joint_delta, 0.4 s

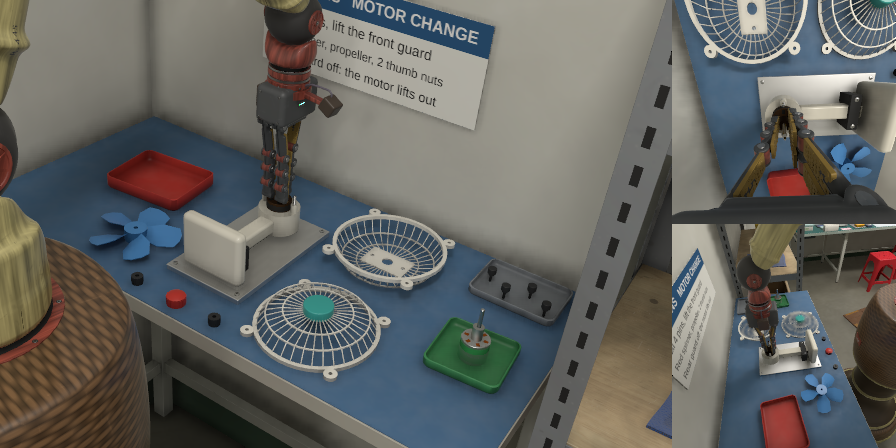R joints -12 21 34 89 0 37 -89, 580 120 892, -2 0 -100, -98 -20 2, 14. Torso joints 248. Base. Camera -216 -705 1565, 63 56 -54, 70 -71 9

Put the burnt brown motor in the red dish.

R500478488507500526500486 B500500500
